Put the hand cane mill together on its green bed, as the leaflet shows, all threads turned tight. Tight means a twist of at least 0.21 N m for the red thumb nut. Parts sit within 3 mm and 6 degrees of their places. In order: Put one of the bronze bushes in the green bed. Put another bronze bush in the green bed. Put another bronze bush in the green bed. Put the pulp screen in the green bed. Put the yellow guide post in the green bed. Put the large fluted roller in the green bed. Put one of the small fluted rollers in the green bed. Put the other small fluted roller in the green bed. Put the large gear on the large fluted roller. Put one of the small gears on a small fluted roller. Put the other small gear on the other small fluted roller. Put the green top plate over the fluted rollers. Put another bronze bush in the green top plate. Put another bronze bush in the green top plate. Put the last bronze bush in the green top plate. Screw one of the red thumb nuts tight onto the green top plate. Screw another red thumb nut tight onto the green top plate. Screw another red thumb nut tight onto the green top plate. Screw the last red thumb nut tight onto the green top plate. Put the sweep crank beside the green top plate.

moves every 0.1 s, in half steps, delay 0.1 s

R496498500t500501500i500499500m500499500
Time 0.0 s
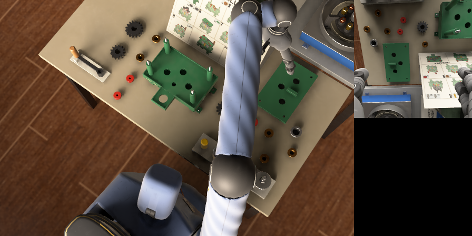C574 R555845402501600500425500566152t500408677i515590678m485590678e518788294

Rt500509500i500491500m500491500
Rt500512500i500488500m500488500
Rt500511499i500489499m500489499
Rt500508499i500490499m500490499
Rt500506500i500489500m500489500
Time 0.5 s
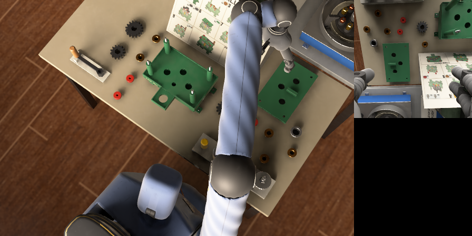C574 R555845402500600500425500566132t500421677i515576678m485576678e518788294

Rt500506500i500488500m500488500
Rt500506500i500488500m500488500
Rt500507500i500488500m500488500
Rt500508500i500488500m500488500
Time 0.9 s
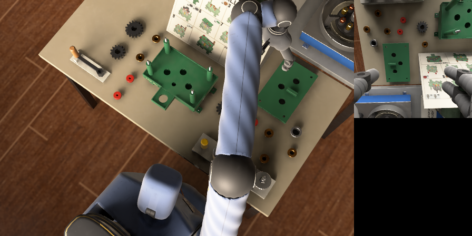C574 R555845402500600500425500566110t500430677i515562678m485562678e518788294

Rt500509500i500488500m500488500
Rt500509500i500488500m500488500
Rt500509500i500488500m500488500
Rt500510500i500488500m500488500
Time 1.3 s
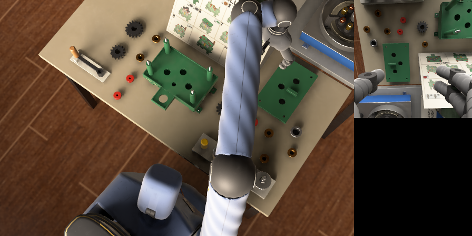C574 R555845402500600500425500566088t500439677i515549678m485549678e518788294

Rt500510500i500488500m500488500
Rt500511500i500495500m500495500
Rt500512500i500495500m500495500
Rt500512500
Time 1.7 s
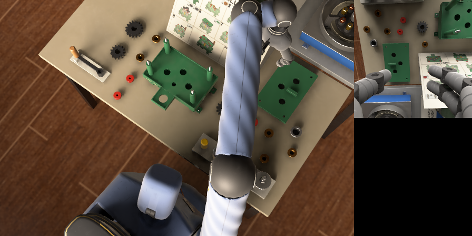C574 R555845402500600500425500566062t500451677i515536678m485536678e518788294

Rt500503500i500499500m500499500
Rt500506499i500493499m500493499
Rt500505500i500499500m500499500
Rt500506499i500496499m500496499
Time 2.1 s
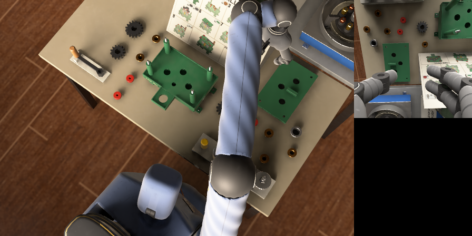C574 R555845402500600500425500566046t500462676i515531678m485531678e518788294

Rt500512497i500492498m500492498
Rt500501500i500502500m500502500
Ri500504501m500504501
hold
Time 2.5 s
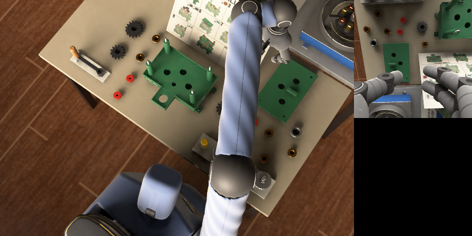C574 R555845402500600500425500566037t500469675i515529677m485529677e518788294

hold
hold
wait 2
R494496500
hold
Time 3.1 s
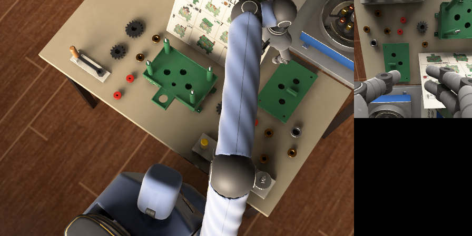C574 R555845402500600500425500566043t500466676i515532678m485532678e518788294

hold
hold
Re506498496
hold
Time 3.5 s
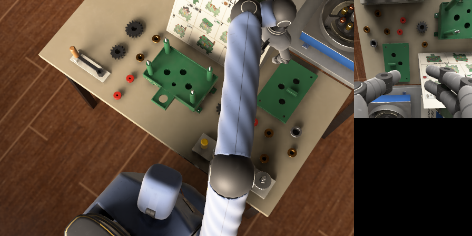C574 R555845402500600500425500566043t500466676i515532678m485532678e518788294

Re514496498
Re524492500
Re530488499
R498500498e536486499
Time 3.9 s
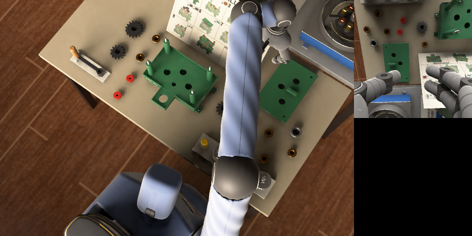C574 R555845402501600500425500566043t500466676i515532678m485532678e522786293

Re540484499
Re546482497
Re550480495
Re556478495
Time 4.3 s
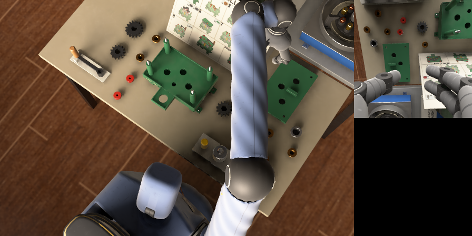C574 R555845402501600500425500566043t500466676i515532678m485532678e528783291

Re558476495
Re560476495
Re560476497
Re560476497
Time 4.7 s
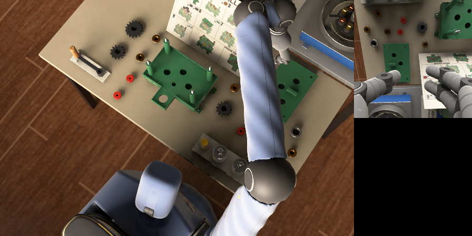C574 R555845402501600500425500566043t500466676i515532678m485532678e543776289

Re558476497
Re552476499
Re550476499
Re548476501
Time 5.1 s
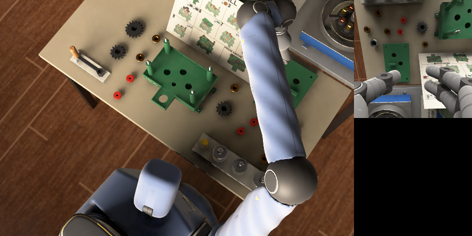C574 R555845402501600500425500566043t500466676i515532678m485532678e551771288

R496496500e546476501
Re544478503
Re542478503
R496498498e540478505
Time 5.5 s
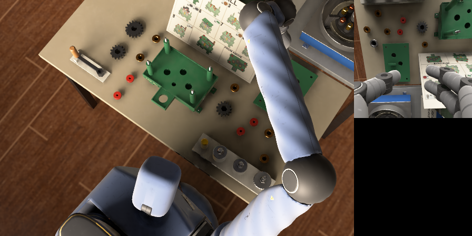C574 R555845402501600500425500566043t500466676i515532678m485532678e560766288

Re538478505
Re536478505
Re534478507
Re532478507
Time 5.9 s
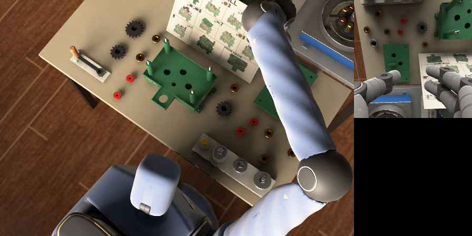C574 R555845402501600500425500566043t500466676i515532678m485532678e567760289

Re532478507
Re532478509
Re530478509
Re528478508
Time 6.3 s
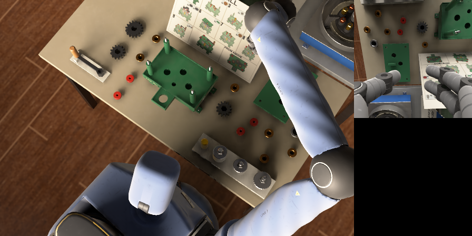C574 R555845402501600500425500566043t500466676i515532678m485532678e575754290

R496496500e528478508
Re524482508
Re520486506
Re516490506
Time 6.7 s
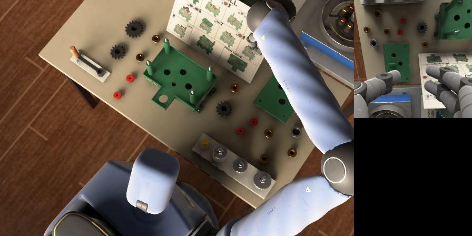C574 R555845402500600500425500566043t500466676i515532678m485532678e579749292

Re514492504
Re512494504
hold
Re508496504
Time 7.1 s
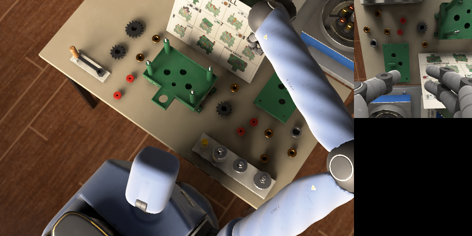C574 R555845402500600500425500566043t500466676i515532678m485532678e581747292

hold
hold
hold
hold
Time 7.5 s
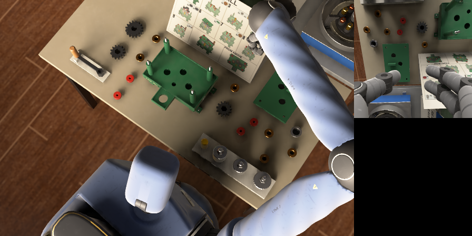C574 R555845402500600500425500566043t500466676i515532678m485532678e581747293

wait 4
Re506498504
Re510494506
Re512494506
Re512494506
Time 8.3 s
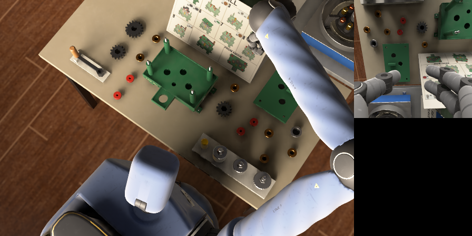C574 R555845402500600500425500566043t500466676i515532678m485532678e582745293

Re512490506
R496498500e514488508
Re516488510
Re518486510
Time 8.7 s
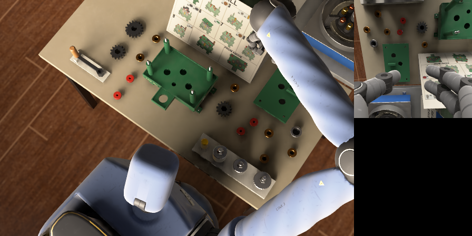C574 R555845402500600500425500566043t500466676i515532678m485532678e585742295

Re518484510
Re518484510
Re520484512
Re520482512
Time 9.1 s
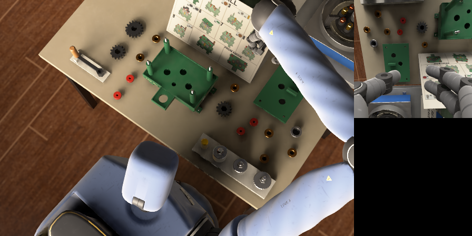C574 R555845402500600500425500566043t500466676i515532678m485532678e588738297

Re520480512
R496498498e520480512
Re520480514
Re518480514
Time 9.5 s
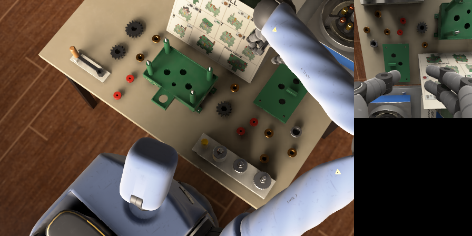C574 R555845402500600500425500566043t500466676i515532678m485532678e591733299

Re518482514
Re516482514
Re516482514
Re516482514
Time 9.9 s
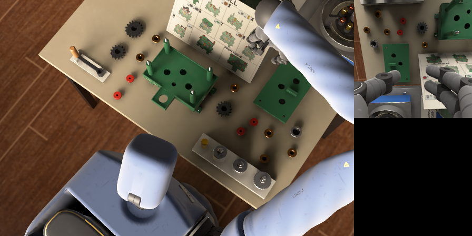C574 R555845402501600500425500566043t500466676i515532678m485532678e594728302

Re516482514
Re516482514
Re516482516
Re514482516
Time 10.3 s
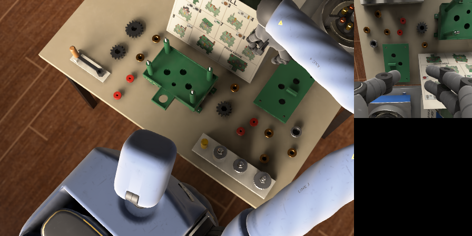C574 R555845402500600500425500566043t500466676i515532678m485532678e596724305

Re514482514
Re514484514
Re512484514
R496496500e512484514
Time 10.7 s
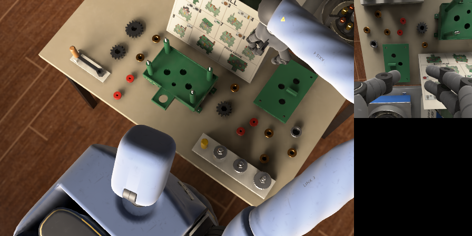C574 R555845402500600500425500566043t500466676i515532678m485532678e599719309

Re512486514
Re510488512
Re508490510
R496496498e508494508
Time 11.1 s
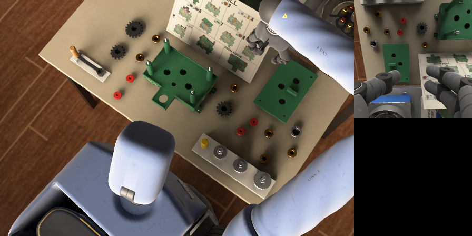C574 R555845402500600500425500566043t500466676i515532678m485532678e600715311

Re508496506
hold
Re504498504
hold
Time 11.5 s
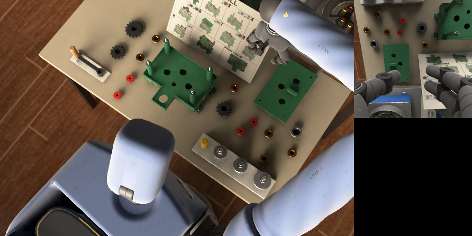C574 R555845402500600500425500566043t500466676i515532678m485532678e601714312

hold
hold
hold
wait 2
B498503501
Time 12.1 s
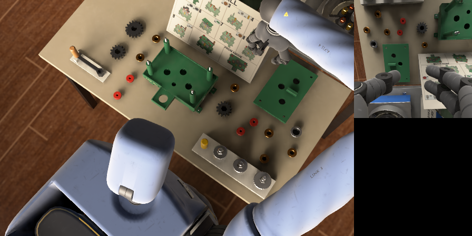C574 R555845402500600500425500566043t500466676i515532678m485532678e601714312

B494510502
B490520503
B485529505
B480538506
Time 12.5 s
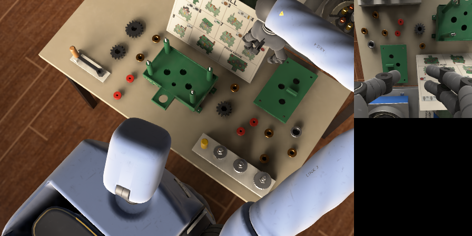C574 R548845404500600500424500565043t500466676i515532678m485532678e591714316

B475545507
B472550509
B470555510
B469558510
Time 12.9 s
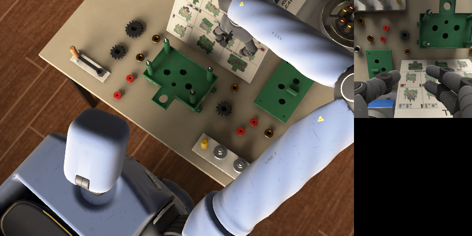C574 R525845410500600500423500564043t500466676i515532678m485532678e574714322

B468559510
B468559510
B469557510
B471554509
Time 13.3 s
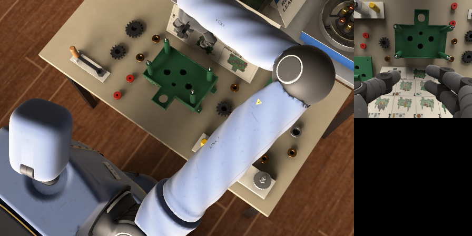C574 R489845420500600500421500561043t500466676i515532678m485532678e537714334

B474548508
B477541507
B481534506
B487525505
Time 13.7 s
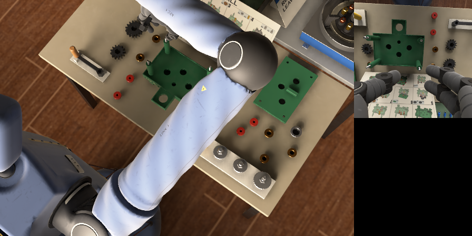C574 R463845425501600500420500559043t500466676i515532678m485532678e516714340

B492515503
hold
hold
R504500494
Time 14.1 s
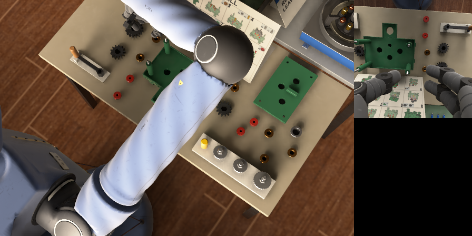C574 R456845427501600500419501559043t500466676i515532678m485532678e511714341

R514508486
R528520476500498500500
R551534465500494500500e540520473
R569544457500490500500e547522463
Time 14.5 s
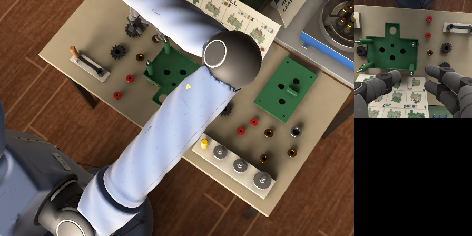C574 R462849423500600500418500558043t500466676i515532678m485532678e517716337

R577548451500486500500e553526457
R579550449500482500500e553528455
R577550449500480498500e555534455
R577550449500480498500e571560451
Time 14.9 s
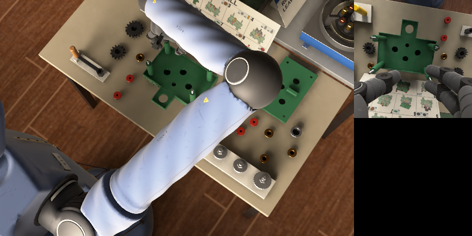C574 R480860413500600500412500548043t500466676i515532678m485532678e528722327

R577550449500482498500e575568445
R579550449500482500500e575578439
R579550449500482500500e567574437
R579550449500482498500e563580435
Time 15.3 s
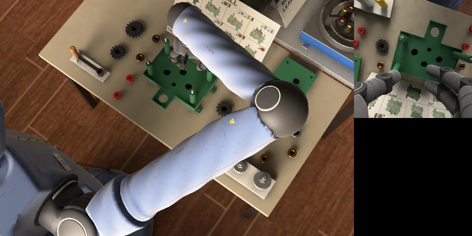C574 R495870403500600500407500536043t500466676i515532678m485532678e540733317

R579550451500480498500e553570437
R579550449500480498500e549572435
R577548451500482498500e547572431
R579550449500482498500e537560435
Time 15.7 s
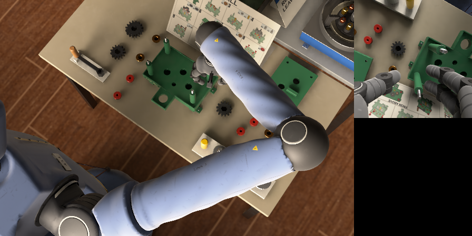C574 R513881392499600500402499522043t500466676i515532678m485532678e553748302

R579550449500482498500e529546436
R577550449500482498500e531562429
R579550449500482498500e527564432
R579550449500480498500e521552436
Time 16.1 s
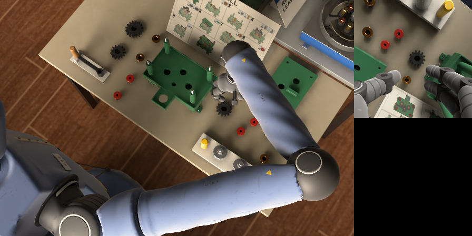C574 R530893382500600500400500508043t500466676i515532678m485532678e560761288

R579548451500480498500e519560436
R577550449500482500500e517562434
R579550449500482500500e511544444
R579550451500482498500e509544446
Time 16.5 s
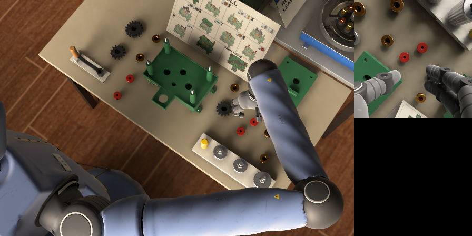C574 R548904371499600500400499494043t500466676i515532678m485532678e564773273

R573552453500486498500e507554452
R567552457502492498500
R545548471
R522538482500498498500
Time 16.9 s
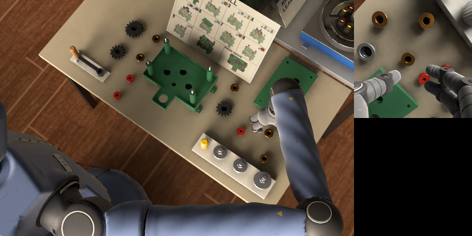C574 R565916361499600500401499483043t500466676i515532678m485532678e565782263

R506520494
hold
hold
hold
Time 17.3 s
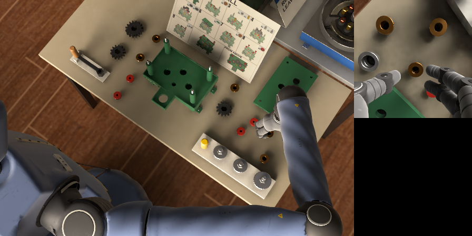C574 R568922358499600500402499482043t500466676i515532678m485532678e566785262

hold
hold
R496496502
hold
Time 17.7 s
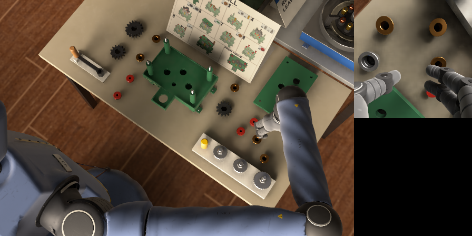C574 R568922358499600500402499482043t500466676i515532678m485532678e566785262

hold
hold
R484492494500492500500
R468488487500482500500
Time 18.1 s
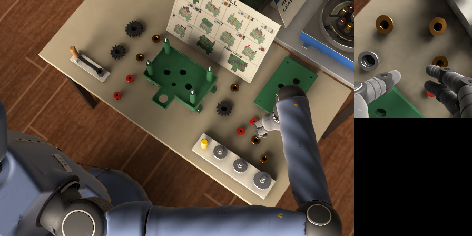C574 R568922359500600500402500482043t500466676i515532678m485532678e566785263

R460488483500476498500e500510482
R458488481500472498500e500522476
R456494479500470500500
R458498481500472502500
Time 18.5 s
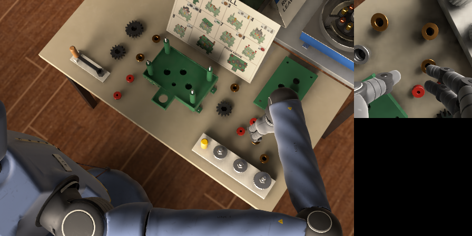C574 R560920355501600500407501463043t500466676i515532678m485532678e565787257

R470508487500482502500
R482518492500492500500
R490514496
hold
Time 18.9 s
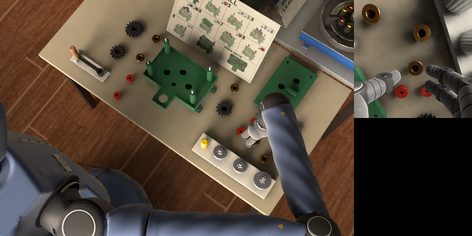C574 R554923352500600500412500453043t500466676i515532678m485532678e566788257

hold
hold
hold
R498516500e502502506
R496534500
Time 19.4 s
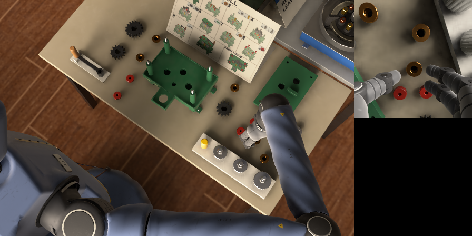C574 R554924352500600500412500453043t500466676i515532678m485532678e566788257

R496542500
R496540498
R498526500
R496516498
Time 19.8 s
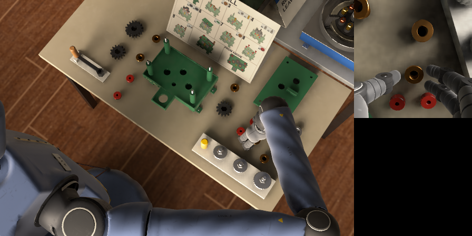C574 R554933352500600500412500453043t500466676i515532678m485532678e566792260

R496506500
hold
hold
R498498500t500500501i500501501m500501501
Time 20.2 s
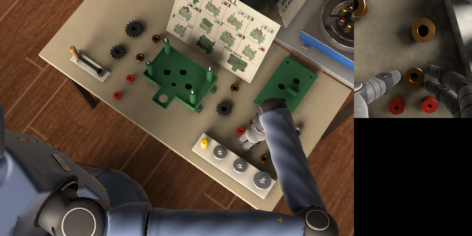C574 R554933352500600500412500453043t500466676i515532678m485532678e566792260

R498492500
Rt500499501
R496492498
hold
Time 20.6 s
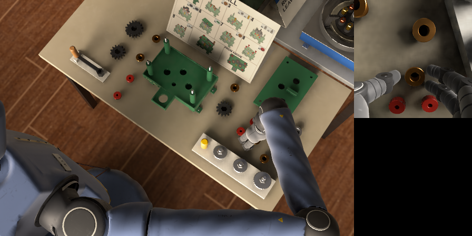C574 R554933352500600500412500453044t500466677i515533679m485533679e566792260

hold
hold
Rt500500499
Rt500510500i500491500m500491500
Rt500503499i500498499m500498499
